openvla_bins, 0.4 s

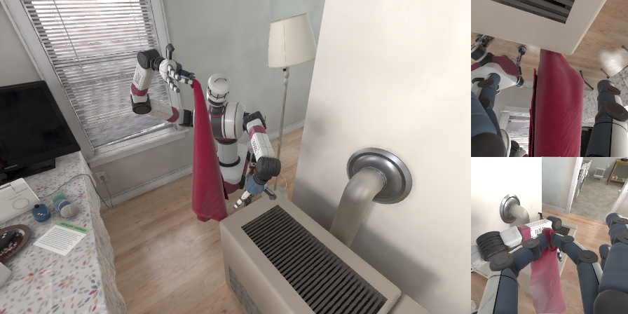R -170 -294 837, 82 50 -29, -51 39 -76, 0, tips 0 -10 144, 23 78 145, 0 6 147, -23 78 145. L 56 177 970, -28 61 74, -68 42 -60, 126, tips 0 76 145, 23 -102 129, 0 -74 146, -23 -100 131. Camera 1615, -3 -82 -57

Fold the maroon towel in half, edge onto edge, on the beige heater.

128 128 128 128 128 128 0 128 128 128 128 128 128 128 128 128 128 128 128 129 129 129 128 128 128 255 128 127 128 128 128 128 128 129 128 128 129 129
